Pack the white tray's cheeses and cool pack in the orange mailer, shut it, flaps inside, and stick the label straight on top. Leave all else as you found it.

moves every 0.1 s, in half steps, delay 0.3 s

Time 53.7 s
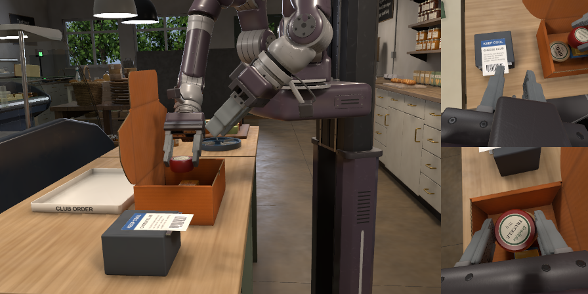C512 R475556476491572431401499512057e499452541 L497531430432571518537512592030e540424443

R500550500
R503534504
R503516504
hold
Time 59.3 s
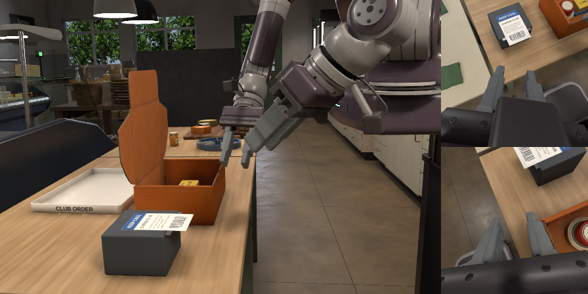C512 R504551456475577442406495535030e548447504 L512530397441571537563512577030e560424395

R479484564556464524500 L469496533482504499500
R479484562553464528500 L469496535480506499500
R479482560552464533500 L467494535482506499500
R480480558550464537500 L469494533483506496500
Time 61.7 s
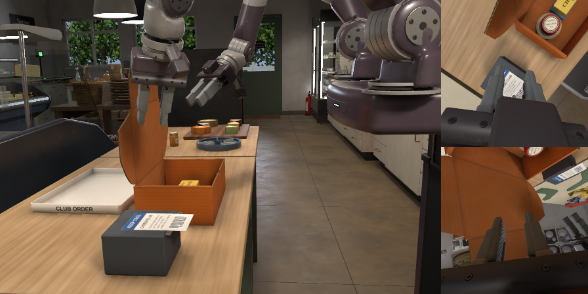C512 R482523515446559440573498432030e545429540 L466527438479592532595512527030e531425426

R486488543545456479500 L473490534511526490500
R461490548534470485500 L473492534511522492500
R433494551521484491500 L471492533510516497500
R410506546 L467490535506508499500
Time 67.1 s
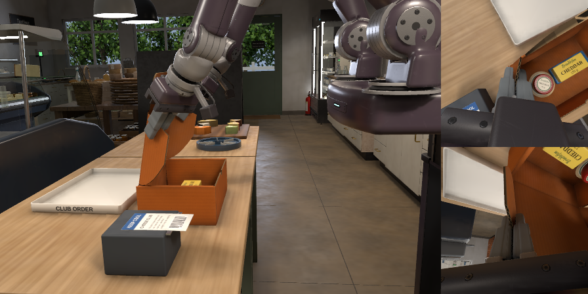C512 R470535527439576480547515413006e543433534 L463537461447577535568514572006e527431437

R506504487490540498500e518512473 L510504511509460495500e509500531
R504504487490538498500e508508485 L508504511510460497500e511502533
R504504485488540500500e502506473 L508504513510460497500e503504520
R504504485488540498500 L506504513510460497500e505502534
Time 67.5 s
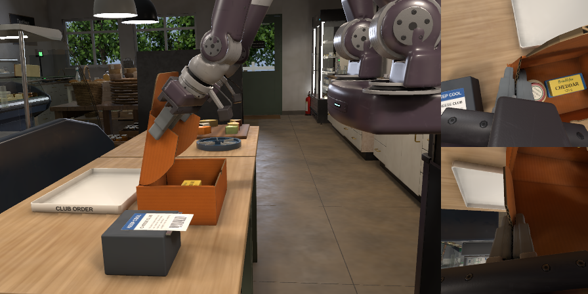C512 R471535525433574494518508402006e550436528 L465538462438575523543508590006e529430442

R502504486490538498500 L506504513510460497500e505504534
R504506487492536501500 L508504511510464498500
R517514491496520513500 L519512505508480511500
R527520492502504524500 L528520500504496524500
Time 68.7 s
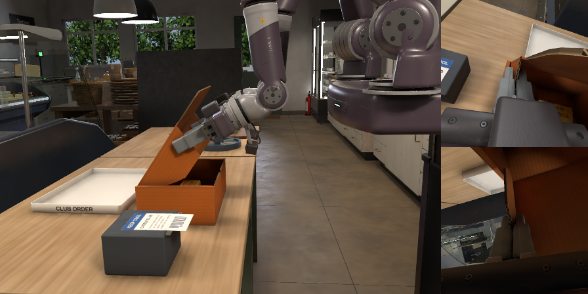C512 R481543520411542516479492403007e549450515 L475545464410544505503494600006e526448461

R521534495507496531500 L520534501501504532500
R519534493507496529500 L520532501501504530500
R513520494505498517500e478560487 L514520500501502518500
R507508495
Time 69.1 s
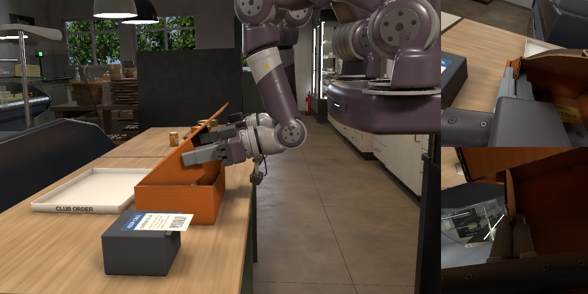C512 R485550520403518516482492402007e545469511 L480552463402520508507494600006e523471468

hold
L505500503
hold
R503500495502498498522 L503500504500502500522
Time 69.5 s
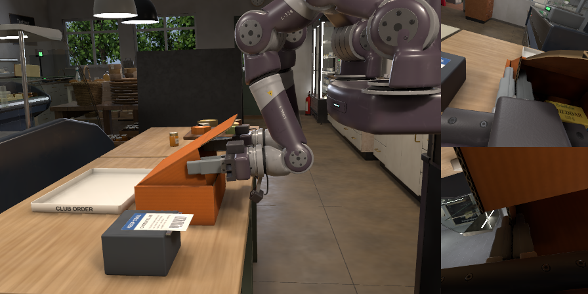C512 R487554520401506516484492402006e542482509 L481556463401508509508494600006e523485469

hold
R502500498 L502500502
R502500500500500500500
hold
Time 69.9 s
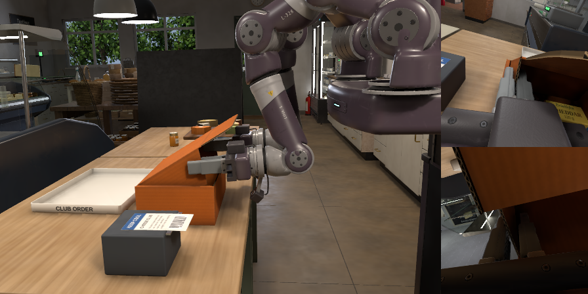C512 R487554519401507515484492402029e542482509 L482556463401508509509494599006e523485469

hold
hold
hold
R504498499497500482500 L506500499496500474500
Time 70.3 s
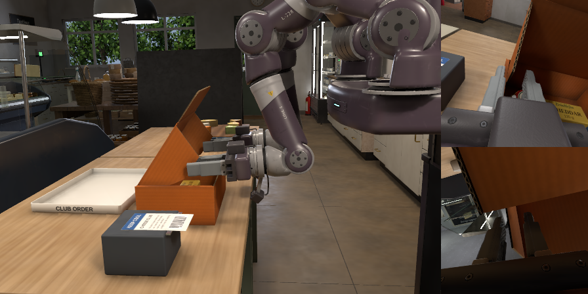C512 R487554519401507515484492402028e542482509 L482556463401508509509494599028e523485469

R508498499496500462500 L512500498494500448500
R512496498495500454500 L522496497493500438500
R516498500495500456500 L529498493493500440500
R520498499496500458500 L539500490494500444500
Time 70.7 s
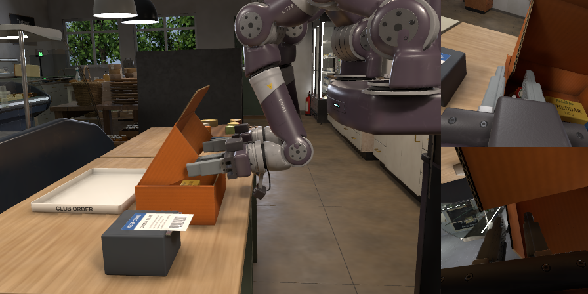C512 R488554519402516515484493402028e542479509 L482556463403521509508495600028e523481469

R528498500496500458500 L546500483494500450500
R535498503496500462500 L532496461495500468500
R536498509497500468500 L509492438496502488500
R528498524497500480500 L484488432491512507500
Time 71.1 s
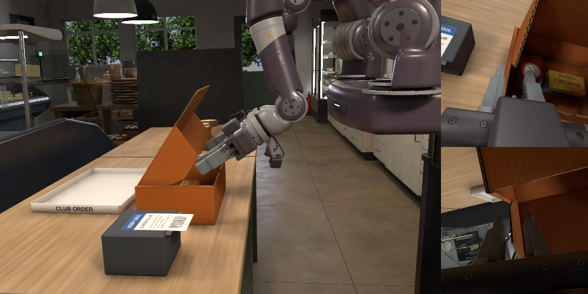C512 R491554519413547514482495402028e544461511 L489556461420559507506497600028e525456464

R517496542498502490500 L466484438485524519500
R508482555 L459484458478534526500
R505464558502498502500 L459486470472542529500
R504460540505484505500 L455488481470544531500
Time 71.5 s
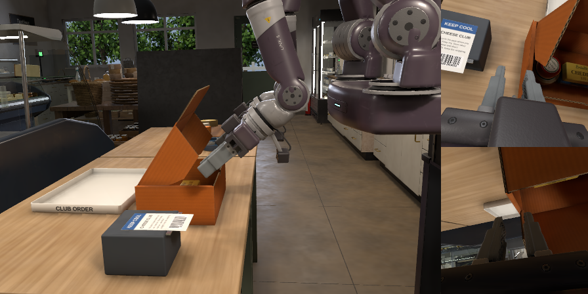C512 R498554523423563512482497402028e548449515 L489554449423564509513502599028e523449450

R501464520507470507500 L451490485468544531500
R497470507509462509500 L448494494468546527500
R496476501512460512500 L448498502469546525500
R496478499510458513500 L449502508469546525500
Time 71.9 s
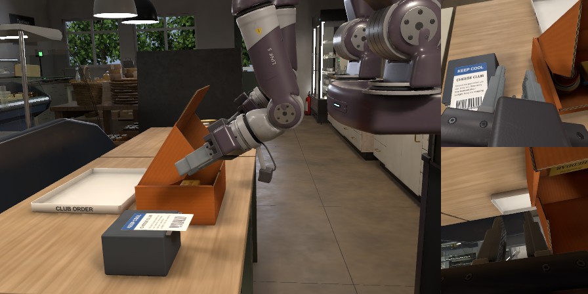C512 R498547533422562508490499401028e551444526 L479552443416550523539527588028e518454432

R497476496510458513500 L450504514467546523500
R499474496510456513500 L448508518467548521500
R499472496508456513500 L451510522469548521500
R499472494508458513500 L451512524469548519500
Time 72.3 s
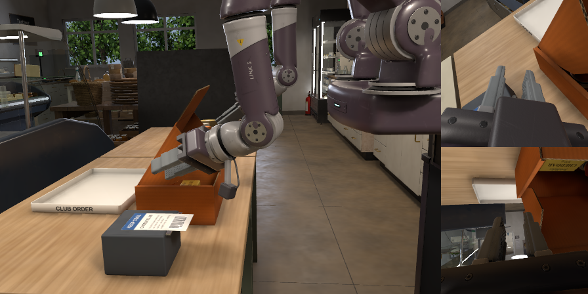C512 R497542533418556488520508402028e554442536 L467552444418541541558554561028e515459421

R499474492508458515500 L450512528466548517500
R499472492506458515500 L452514530466550517500
R501472494506458515500 L452516532468550517500
R503470491506458515500 L454518533470550515500
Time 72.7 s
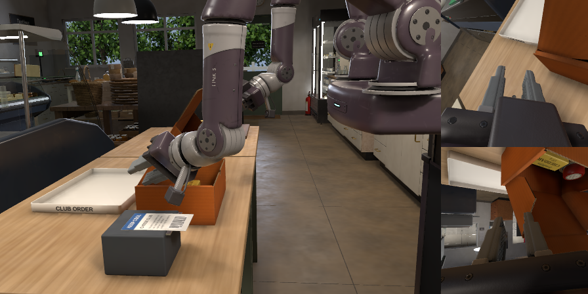C512 R497537532420550466548518414028e556441545 L456555448430541559563574523028e513463417

R503470491506458515500 L457518535470550513500
R500468490507458517500 L459520537472552512500
R500466488505458517500 L464522540472554512500
R500466488505458517500 L476526544474554512500
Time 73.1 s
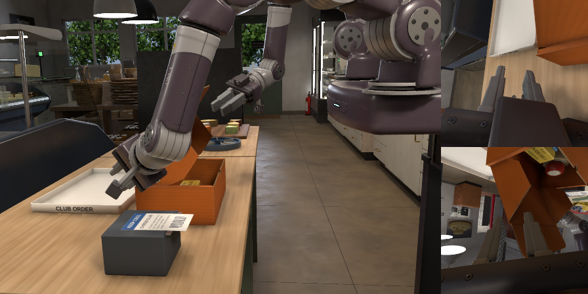C512 R497531531429544445569529434028e557440551 L446560455450549571555582482028e508469419

R502464488505460519500 L493528550475552510500
R502462486505460521500 L514532552475554510500
R500458484505460521500 L530532552479556509500
R497452480505462519500 L538530553483558509500
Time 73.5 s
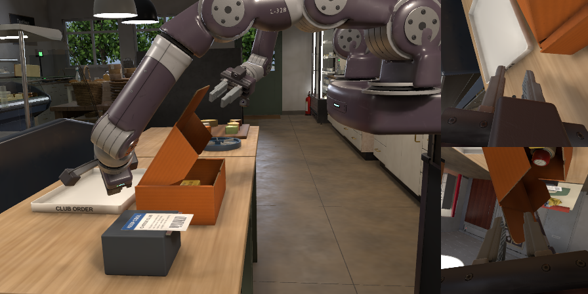C512 R497524529444539427581542459028e555440553 L439565463475561575533578447028e503479423

R497450478507466519500 L538528549485554508500
R498466484504478512500 L525518529491534505500
hold
L504498499
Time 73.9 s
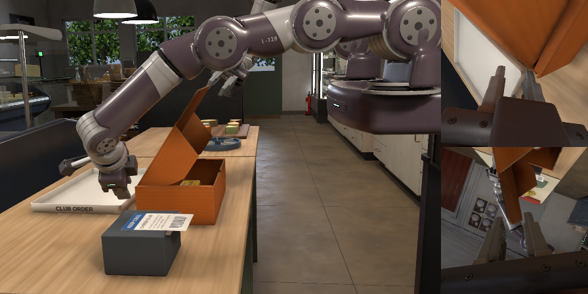C512 R496515525461536415582555486028e553438553 L444572475502571570500570429028e501491432

hold
hold
hold
R502500500500500502500
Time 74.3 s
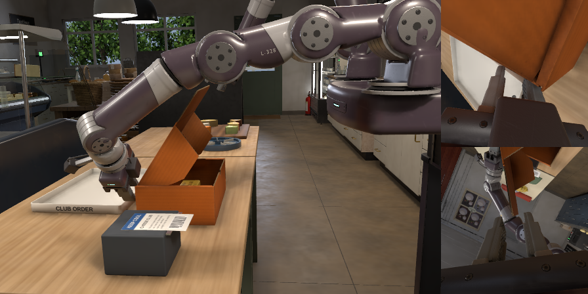C512 R496512524466536413581558492028e552437552 L446574477508573568493568427028e502497435

R500500498
hold
R502498500
hold
hold
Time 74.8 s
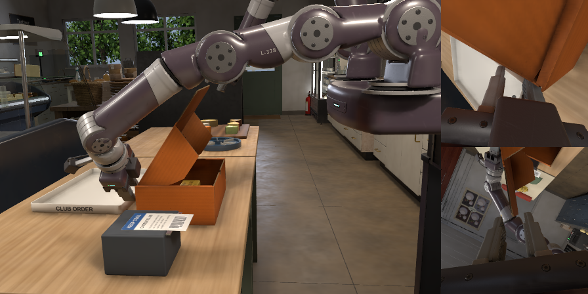C512 R496512524465535413581558492028e552438552 L446574477508573568493568427028e502497435

R492504477500500498500
R481512454
R479518442500500498500
R479520442
R481520444
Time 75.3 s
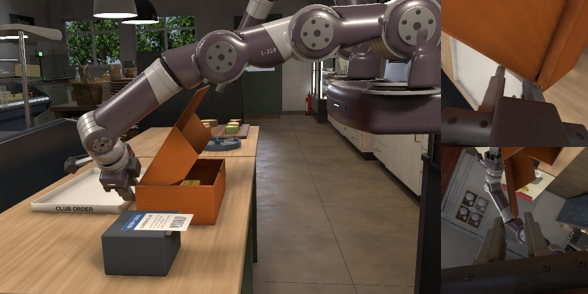C512 R494513521466535413581558492028e551438551 L446574477508573568493568427028e501497435

R482518450
R491510467
hold
R502500500
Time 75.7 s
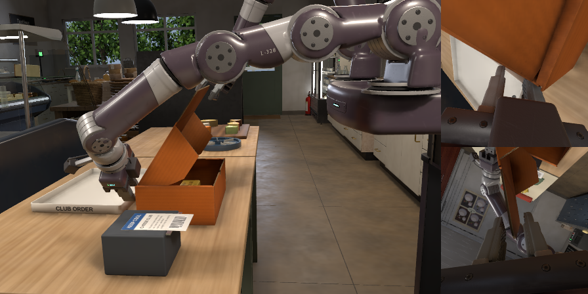C512 R489518509466535413582557492028e546440546 L446574477508573568493568427028e501497435

hold
R502498500500500500472
hold
hold
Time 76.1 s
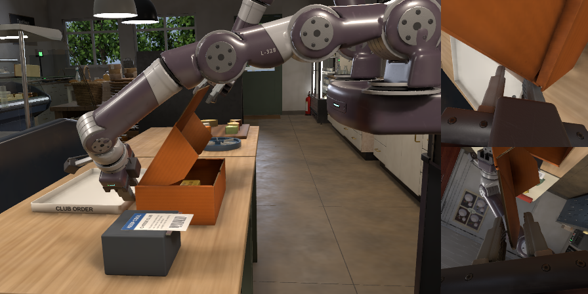C512 R488519506466535413581557491028e545441544 L446574477508573568493568427028e501497435

R502498500
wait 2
R510506498501500522500
R518512497504500542500
R520518497506500552500
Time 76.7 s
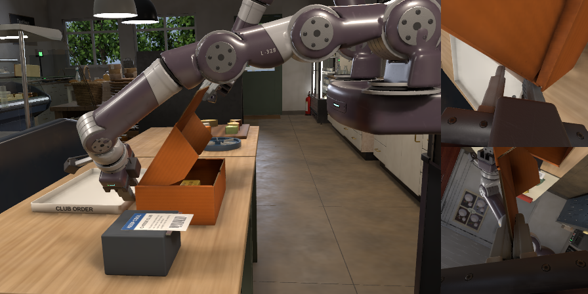C512 R488519506466535413581557491006e545441544 L446574477508573568493568427028e501497435

R518520497506500552500
R514520498506500552500
R512520498506502554500
R510522498506502554500
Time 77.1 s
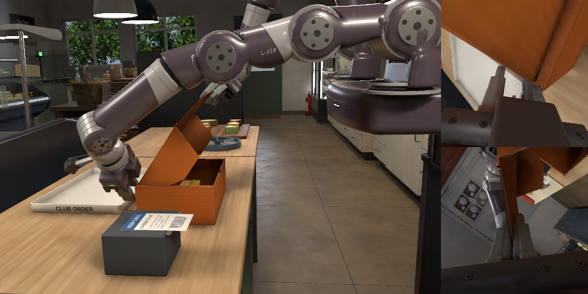C512 R491521506458528414565576493006e546444544 L446574477508573568493568427028e502497435

R510522498506500552500
R508524499506500554500
R506524499506502554500
R502524500506502554500
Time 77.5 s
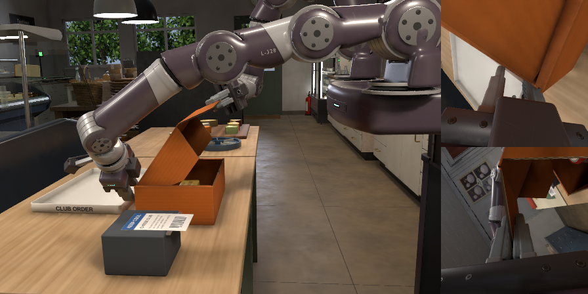C512 R494526505450514414532595497006e545453546 L446574477508573568493568427028e502497435

R500522500506502552500
R498522498506502552500
R496522499506502552500
R494522499506500552500
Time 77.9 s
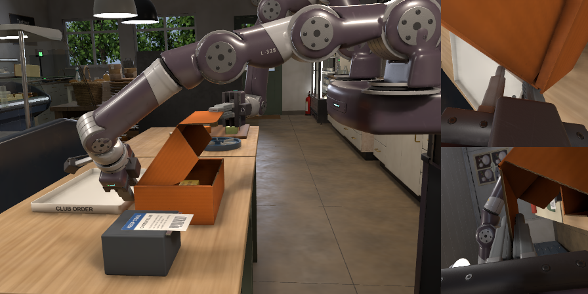C512 R495531505449498414494600501006e542467548 L446574477508573568493568427028e501497435

R492522499506500552500
R490520500506502550500
R490516500505502546500
R494510499505502530500
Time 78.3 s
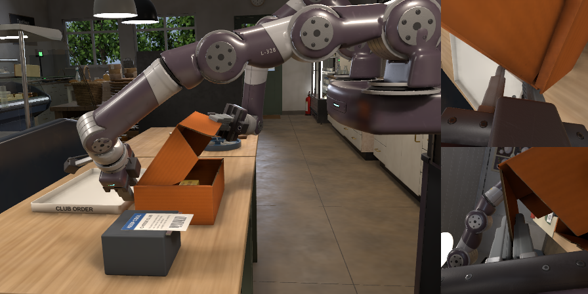C512 R493537505453482414457590505006e539482548 L446574477508573568493568427028e501497435

hold
hold
hold
hold
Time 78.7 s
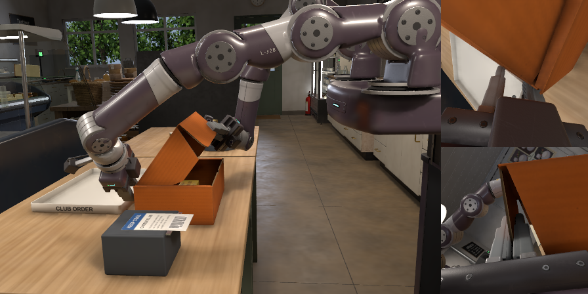C512 R491540506460471413431572508006e537493548 L446574477508573568493568427028e501497435

R502498500500500502510
R502498500500500502508
hold
R500498500500500500497
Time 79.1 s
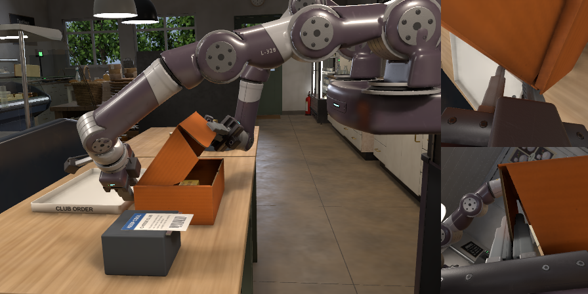C512 R491541506460471413431572508006e537493548 L446574477508573568493568427028e501497435

hold
hold
hold
R508492501499500480500
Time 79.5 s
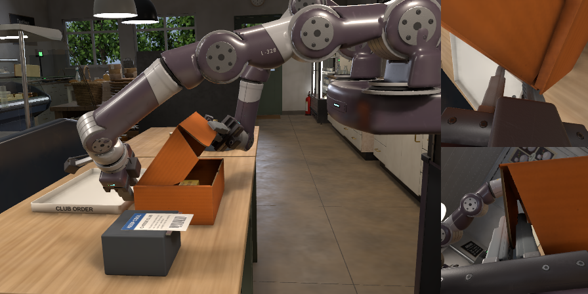C512 R491540506460471413431572508012e537493548 L446574477508573568493568427028e502497435

R517484504496500458500
R521478507494500450503
R522478513494500450500
R526478522494500450500
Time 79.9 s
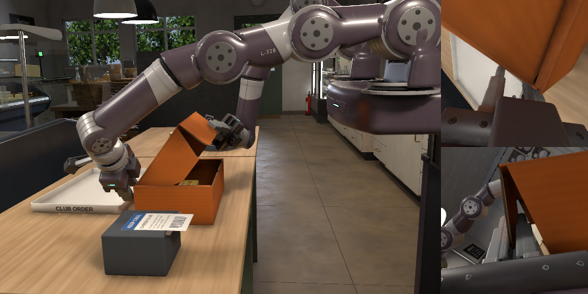C512 R492539506457474413438578507012e538491548 L446574477508573568493568427028e502497435

R529478534492498451500
R535480541493498457500
R536482547497500466500
R536486551498500476500
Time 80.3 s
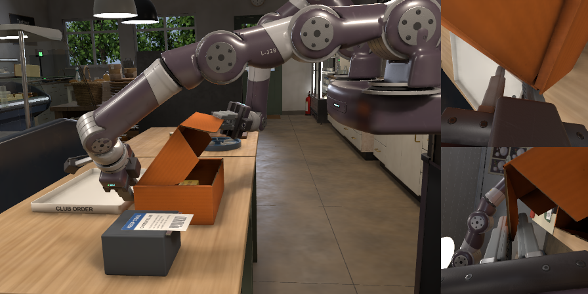C512 R497535510449488415471596504015e542477551 L446574477508573568493568427028e502497435

R534488549498498484500
R521492531
R508496511
hold
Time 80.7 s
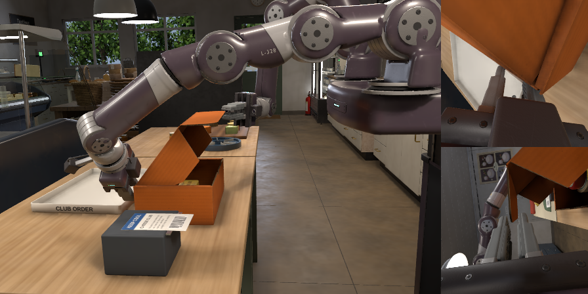C512 R504532520447499415494600502015e549468558 L446574477508573568493568427028e501497435

R502498498500500500500
R504492499500502498540
R507466503500508490540 L508498499498502500500
R507436503501514480536 L512498500494502501500
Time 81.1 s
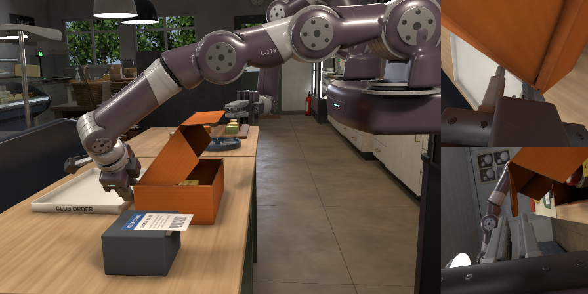C512 R506532523448499415496600501015e551467561 L446574477508573568493568427028e502497435

R500418486502518471500 L514498498494500503500
R489416465503522467500 L514498498494498503500
R475432441505522465500 L512500496
R466450424505522465500 L506500497496500501500
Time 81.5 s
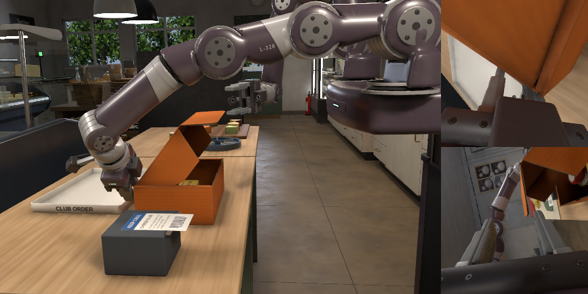C512 R506523523442506419507600502056e555457559 L447574477508575566492566425028e501495436

R458470413504524463500
R460486411506524461500 L502498500
R460500411506524459500 L502496500500500500500
R462508411508524458500
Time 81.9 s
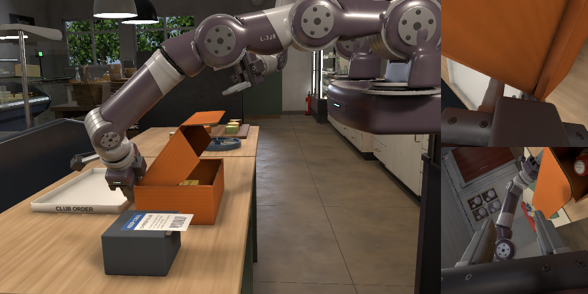C512 R500510510432525431533594501056e565435541 L449575477507577564492564424028e501490437

R460518409508524458500
R464528412508522460500
R470546424507518467500
R479562441505512477500
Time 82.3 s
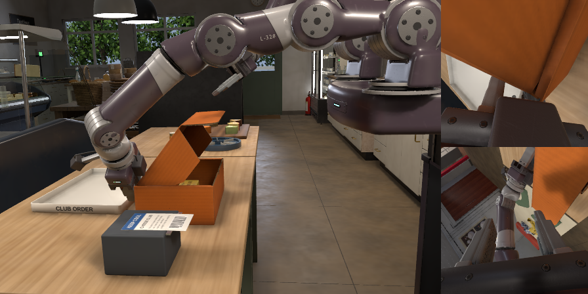C512 R490510490432549445560580496056e570426525 L449574477507577563492564423028e501490437

R489560467502506490500
R497550490
R498544500
R498542502
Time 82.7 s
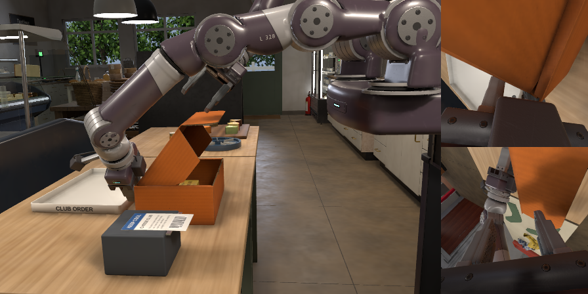C512 R484521475438565456575565491056e562428516 L449575477507577563492564424028e501490437

R496540503
R496540503
R496540503
R498538502
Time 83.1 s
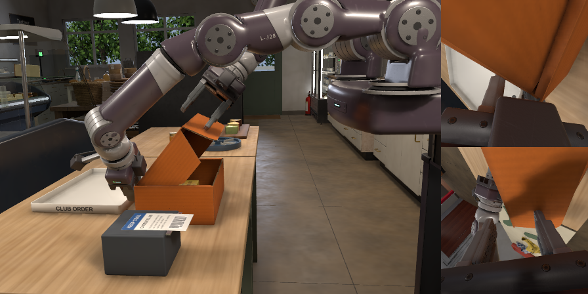C512 R484530475438565455575565491056e557434513 L449574477507577563492564424028e501490437

R502538502
R506538501
R510538500
R512536498
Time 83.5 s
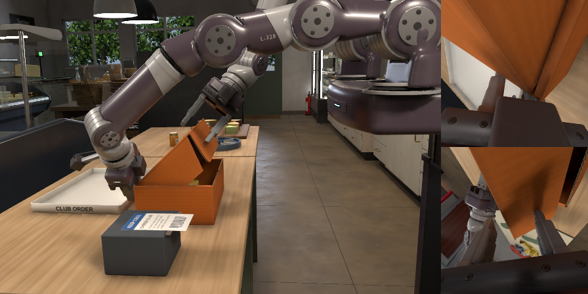C512 R483539475439565455576565491056e552440512 L449574477507577563492564424028e501490437

R514538498
R512538498
R512538500
R512536500
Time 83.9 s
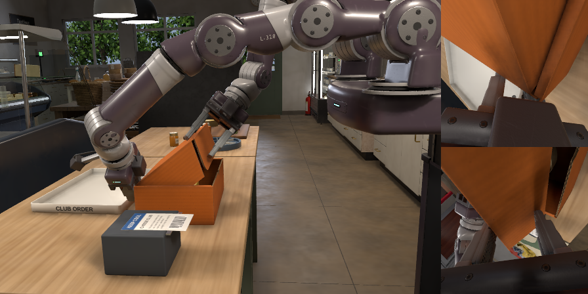C512 R486547475439565455575565491056e549446510 L449574477507577563492564424028e501490437

R508522499
hold
hold
hold
